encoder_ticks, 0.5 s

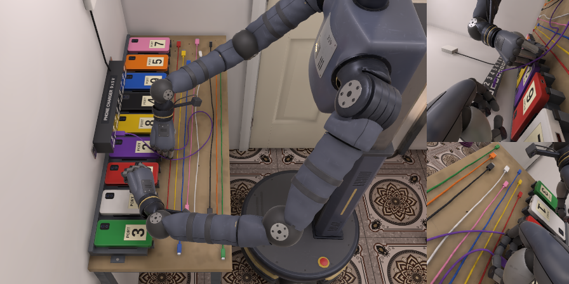R joints 42 0 -48 58 51 -73 -57, 531 48 19, 4 -17 -98, -4 98 -18, 0, tips 20 38 106, 20 50 108, 6 44 70, -10 41 63, -22 39 57. L joints 31 35 -39 61 136 -48 -135, 626 196 84, 65 -42 -64, 2 85 -53, 1, tips 17 -35 106, 18 -58 108, 6 -43 74, -10 -40 66, -21 -39 59. Torso joints 821. Base. Camera 368 805 1144, 2 -58 -82, -100 -3 0
2527,2046,1504,2711,2629,1219,1400,0,20,38,106,20,50,108,6,44,70,-10,41,63,-22,39,57,2401,2450,1608,2740,3593,1498,515,1,17,-35,106,18,-58,108,6,-43,74,-10,-40,66,-21,-39,59,821,0,0,2048

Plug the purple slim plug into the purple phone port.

2527,2048,1493,2735,2600,1206,1432,0,19,43,104,21,43,104,6,44,70,-10,41,63,-21,39,57,2403,2448,1608,2735,3593,1496,514,0,17,-35,106,18,-58,108,6,-44,74,-10,-40,66,-21,-39,59,821,0,0,2048
